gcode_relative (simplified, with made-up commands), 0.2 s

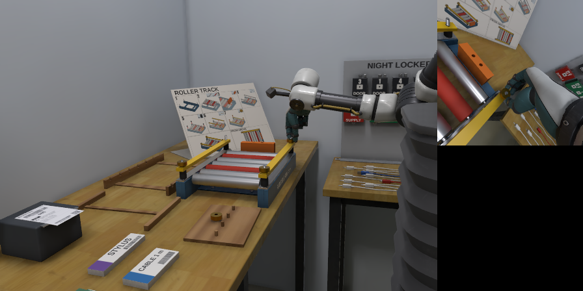R 448 -558 107, 2 -4 -100, 37 -93 4, 11, tips 9 35 122, 23 64 126, 7 58 123, -10 43 56, -22 42 51. Base. Camera 208 703 380, 37 -90 -22, -93 -37 -4

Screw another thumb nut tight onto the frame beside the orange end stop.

G91 G1 X-0.5 Y0.6 Z0.5 A0.0 B-0.1 C-0.9 S0.5
M100 (middle) 0.1 3.8 2.0
